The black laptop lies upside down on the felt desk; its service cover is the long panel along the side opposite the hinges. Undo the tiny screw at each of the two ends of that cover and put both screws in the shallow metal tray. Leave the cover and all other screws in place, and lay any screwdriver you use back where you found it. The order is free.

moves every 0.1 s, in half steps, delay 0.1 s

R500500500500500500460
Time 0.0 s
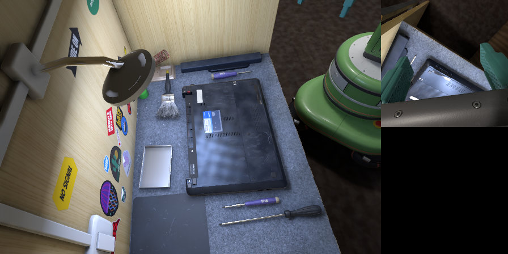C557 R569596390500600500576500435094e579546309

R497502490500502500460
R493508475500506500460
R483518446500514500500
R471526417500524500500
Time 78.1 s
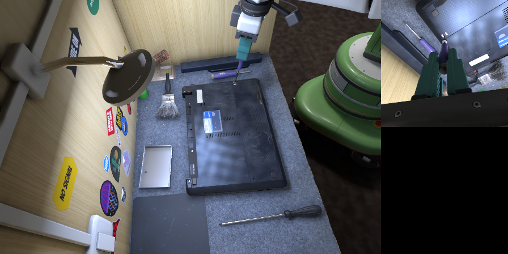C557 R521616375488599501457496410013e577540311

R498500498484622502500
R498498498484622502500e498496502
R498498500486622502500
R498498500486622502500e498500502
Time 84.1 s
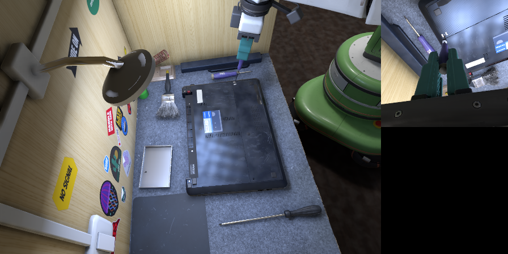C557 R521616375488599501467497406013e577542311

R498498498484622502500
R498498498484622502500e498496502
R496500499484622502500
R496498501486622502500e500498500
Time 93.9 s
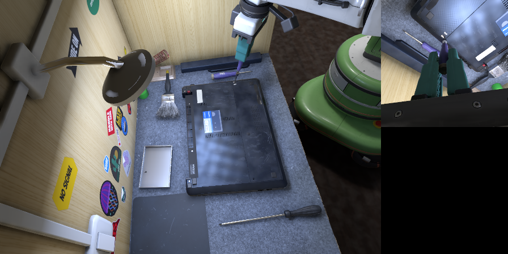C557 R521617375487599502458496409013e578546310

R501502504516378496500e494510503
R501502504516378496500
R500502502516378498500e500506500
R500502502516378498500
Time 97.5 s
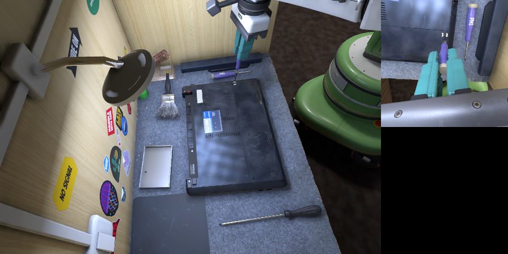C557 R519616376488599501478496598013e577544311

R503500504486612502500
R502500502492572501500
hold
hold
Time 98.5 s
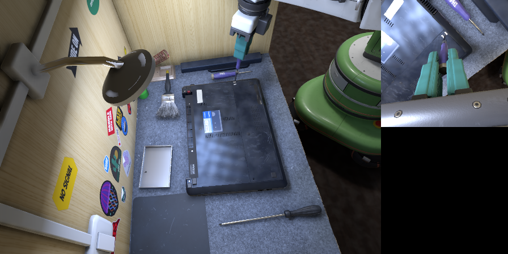C557 R520616376488599502552505585013e577544311

R500504498510406499500e502502498
R499502496514384498500
R499502496516378498500e504500497
R502502498514376498500
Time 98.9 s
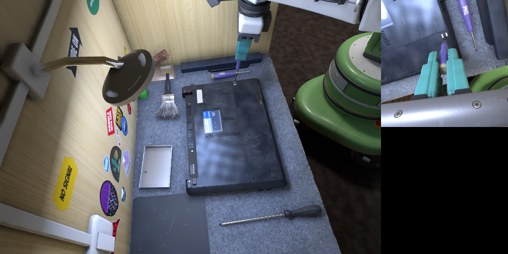C557 R519617376488599501499498600013e577545311

R502502498514376498500
R502502498514378498500e503506496
R502502498516378498500
R504504497516378498500e504500497
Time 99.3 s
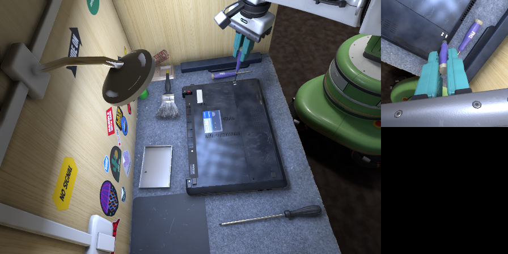C557 R520617375487599501422489561013e577546310

R504504497516378498500
R504504499514378496500
R504502501514378496500e500508498
R504504501514378496500
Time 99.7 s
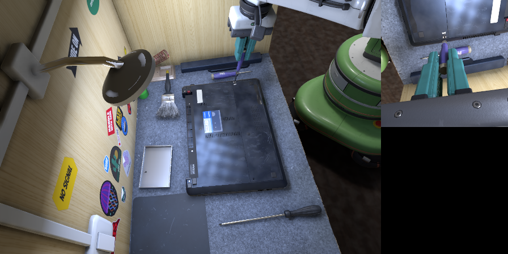C557 R520617375487599502404488476013e578547310

R504504501516378498500e500504500
R502504502516378498500
R502502502516378496500e500506500
R500502502516378496500
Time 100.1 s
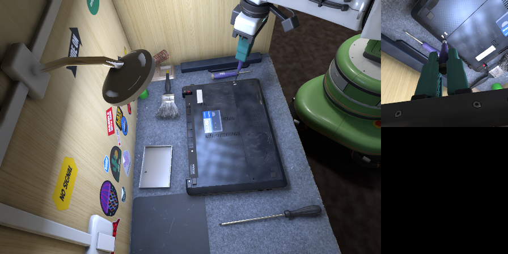C557 R521617375487599501458496409013e578548309

R501502504514378496500
R501502504514378498500e496508501
R501502504514380498500
R498502502516380498500e500510502
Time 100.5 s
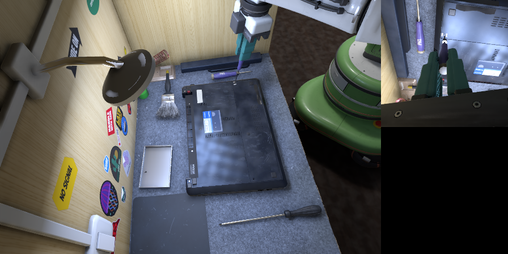C557 R521617376488599501545506411013e577550310

R498502502516378498500
R498502500516378498500e498514500
R498502500516378498500
R498502500514378498500e498508500
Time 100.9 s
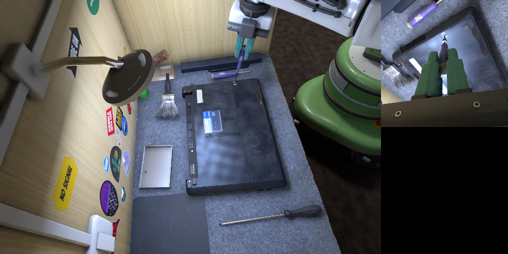C557 R520617376488599501597512479013e577552310

R498502500514386498500
R498496500508428499500
R500492500502480500500
R500492502494544501500e498488500
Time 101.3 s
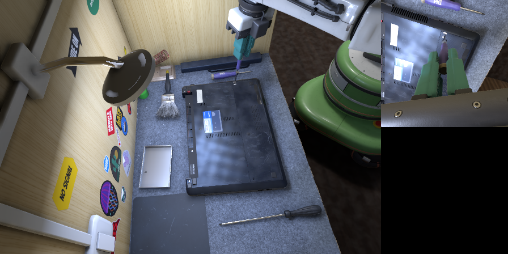C557 R520617376488599501585510552013e577554310

R502496500488594502500e500484500
R502498500486618502500
R504500499486622502500
R504500499486622500500
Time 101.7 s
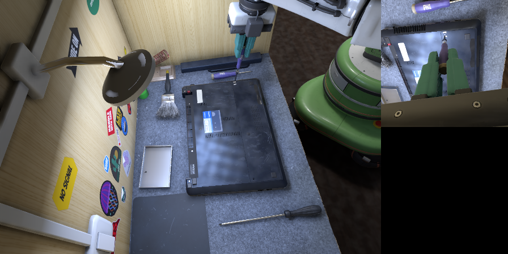C557 R520616376488599501599512499013e577552310

R504498497484620502500e498480502
R502498498484620502500
R502498498486622502500e502482500
R502502498486622500500
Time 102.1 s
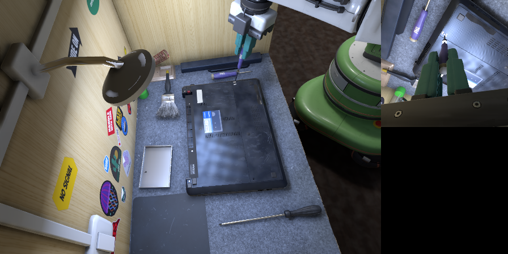C557 R521615376488599501562509422013e577550310

R501498496484622502500e504492497
R499498496484622502500
R499500496486622502500e502490500
R498500498486622502500
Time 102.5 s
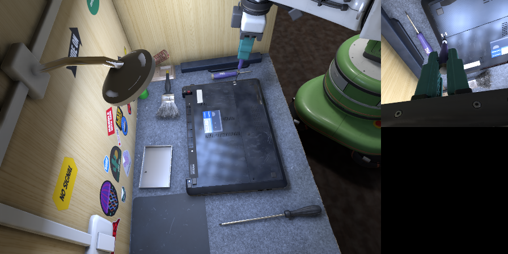C557 R521616375488599501477498403013e578548309

R498498498486622502500e498492502
R496498501484622502500
R496498501484622502500
R498500500486620502500e498496502
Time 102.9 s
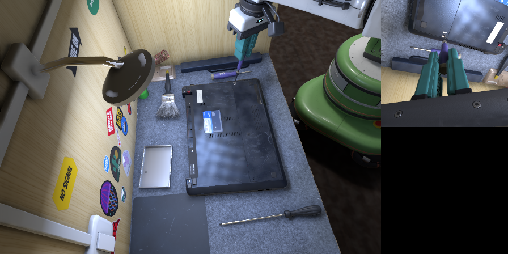C557 R520616375488599501410490457013e578547310

R498500500486620502500
R498498500486622502500e497492504
R496498503484622502500
R498498502484622502500e495494505
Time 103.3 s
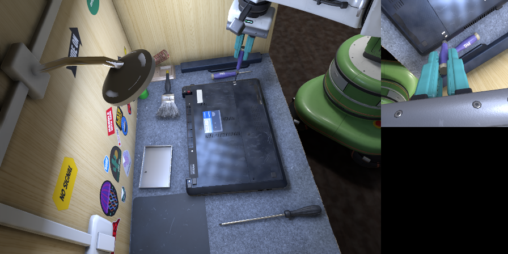C557 R520616375488599502411489543013e577546310

R498500502486622502500
R498500502486622502500e498494502
R501500504486622502500
R501498504486622502500e498496502
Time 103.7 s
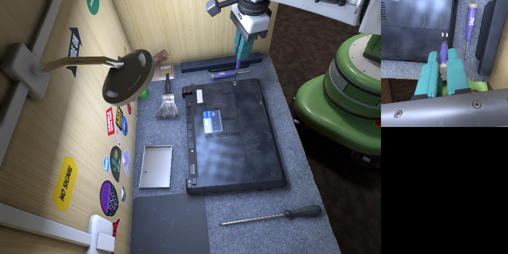C557 R519616375488599501478496597013e577545310

R503500504486614502500
R502500502492572501500
R500500502498528500500
hold
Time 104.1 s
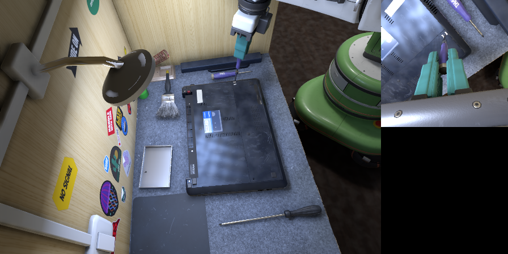C557 R520616376488599501550505586013e577545311

hold
R502504500
R502508500500492500500
R500506498504450499500e500496500
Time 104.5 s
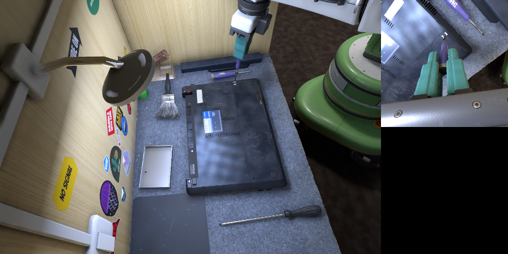C557 R520616376488599502552505585013e577546311

R500502498510406499500
R499502496514384498500e502504498
R499502496514378498500
R501502496514378498500e500504500
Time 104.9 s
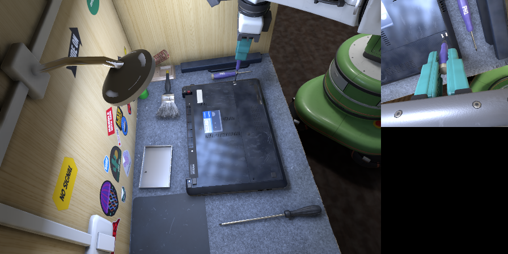C557 R520617376488599502499498600013e577546310

R502502498514378498500
R502502498516378498500e504504497
R502502498516380498500
R504502497514380498500e500504500
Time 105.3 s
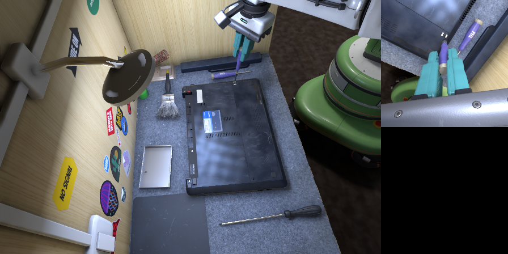C557 R520617375488599501422489562013e577547310

R504502499514378496500
R504502499514378498500e502506498
R504502499516380498500
R502502500516380498500e504506497
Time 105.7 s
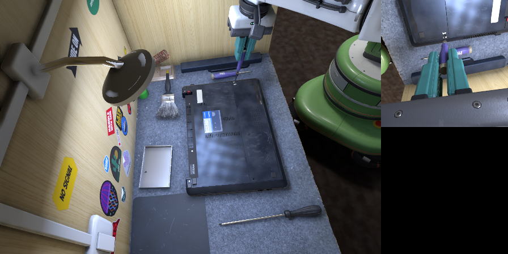C557 R520617375488599501403488477013e578548310

R502502502514380498500
R503502504514378496500e498506500
R503502504514378498500
R501502504514380498500e498510500
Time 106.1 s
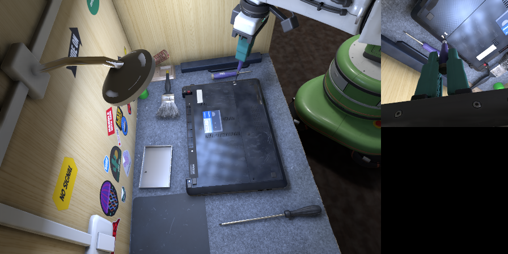C557 R521617375488599501456496410013e578550309

R500502502516380498500
R500502502516380498500e498512500
R500502502516378498500
R499502504516378498500e498510500
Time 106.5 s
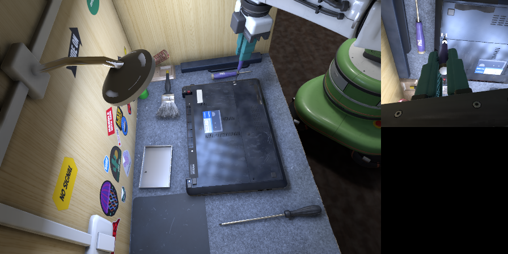C557 R521617376487599501542506409013e578552309

R498502502516380498500
R498502502516380498500e498514502
R496502503516380498500
R496502503516380498500e498516502
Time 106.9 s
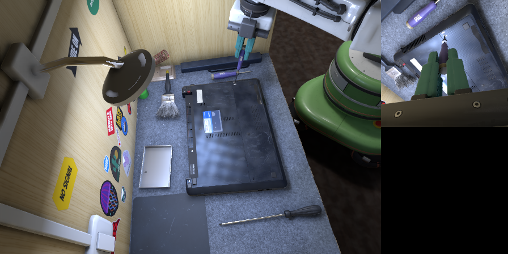C557 R521617376487599501596513476013e577555310

R498502500514386498500e500514500
R498496500510428499500
R498490502504472499500
R500482500
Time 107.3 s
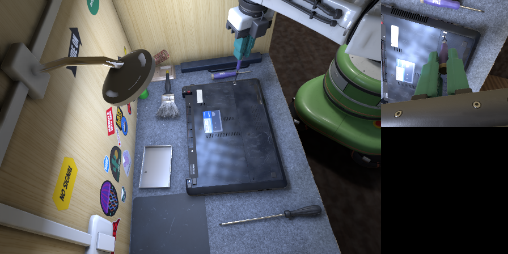C557 R520617376488599501587510548013e577557310

R500480500
R500486500
hold
hold
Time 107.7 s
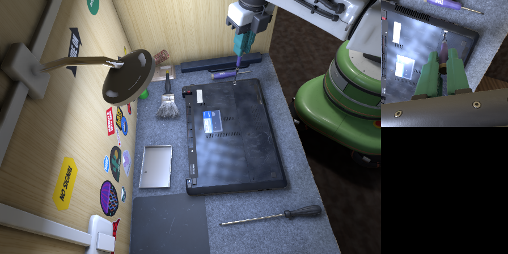C557 R520613376488599501586510551013e577556310

hold
hold
hold
hold
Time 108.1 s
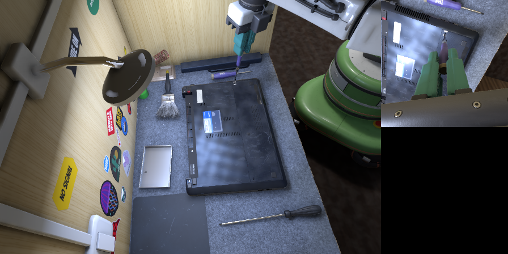C557 R520613376488599501586510550013e577556310

hold
hold
hold
hold
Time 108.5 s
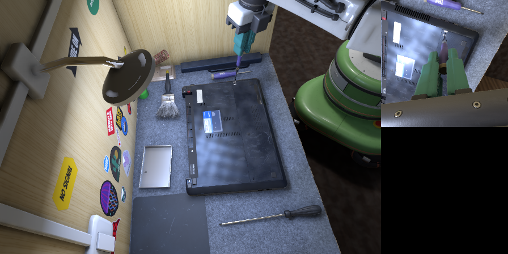C557 R520613376488599501586510550013e577556310

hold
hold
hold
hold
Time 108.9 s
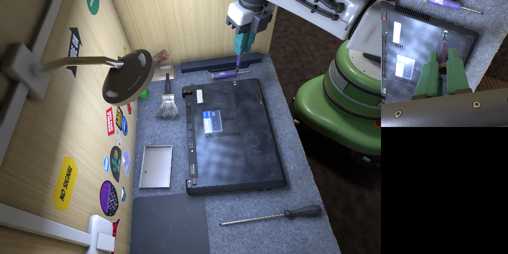C557 R520613376488599501586510550013e577556310

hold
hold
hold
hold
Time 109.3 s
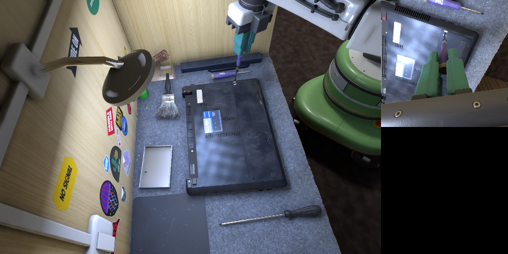C557 R520613376488599501586510550013e577556310

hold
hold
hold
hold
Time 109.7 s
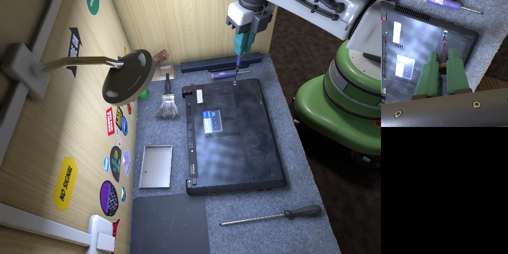C557 R520613376488599501586510550013e577556310

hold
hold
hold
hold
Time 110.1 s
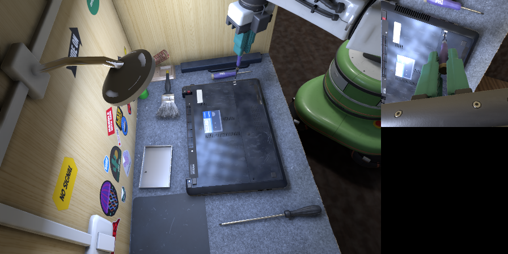C557 R520613376488599501586510550013e577556310

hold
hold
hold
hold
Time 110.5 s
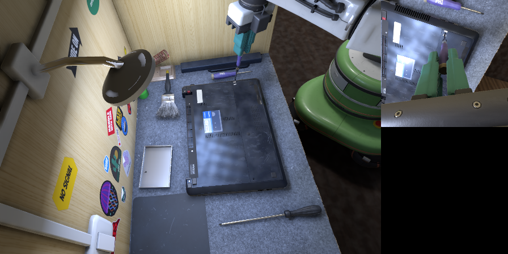C557 R520613376488599501586510550013e577556310

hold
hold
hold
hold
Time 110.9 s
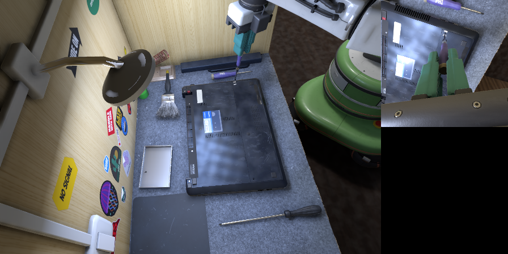C557 R520613376488599501586510550013e577556310

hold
R497496492499512504500
R489492481497526510500e516490484
R479490463493546519500e535486475
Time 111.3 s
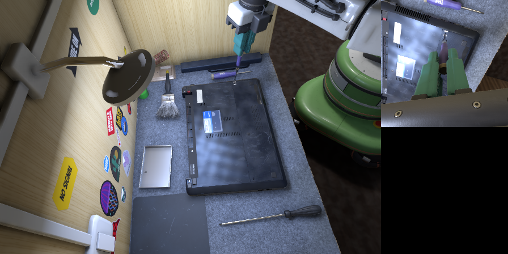C557 R520613376487599501587511548013e577556310

R468494446487564526500
R463500434480576529500
R459502433474582532500e558498468
R456510431468582535500
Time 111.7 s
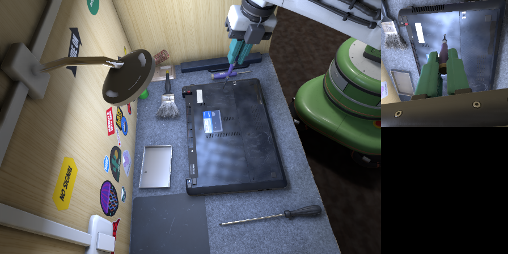C557 R514612365471596501595529506013e587555304

R454512428464580535500e559500472
R452516426458576534500e553506477
R449516424456574532500e546506482
R443522423454568532500e537510487
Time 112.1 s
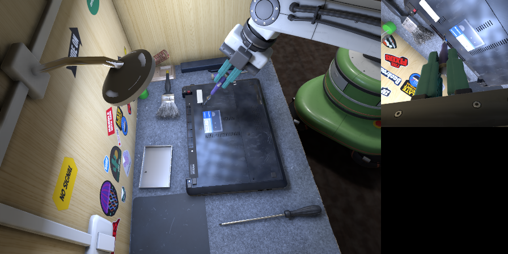C557 R504615350449586501571543445013e598555298

R441530419452562531500e523514493
R439528421451556529500e512510496
R439530423453550527500e500508500
R445528435461540523500e490506503
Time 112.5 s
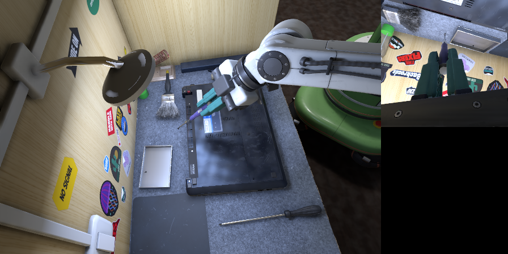C557 R492620333432573501528528408013e603557297

R454528446468528518500e483508506
R462528457477518511500
R467526466483514508500
R474518475489510506500
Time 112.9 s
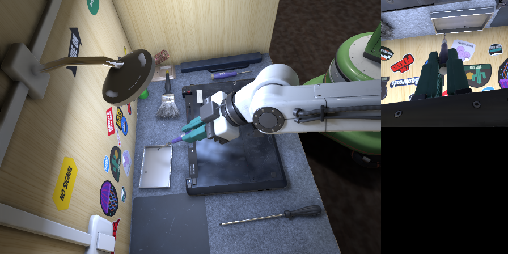C557 R482626321423564502503506400013e600558298

R484510484494504503500
R493504493496502503500
R500502498
hold
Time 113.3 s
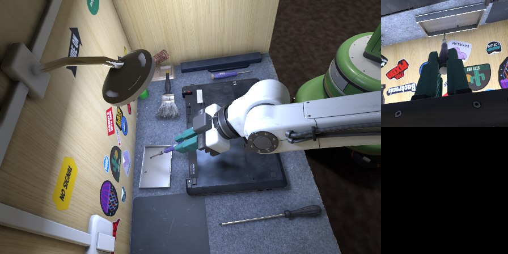C557 R478629317421562502498500400013e598560299

hold
hold
R496504501
R490510501
R488514504
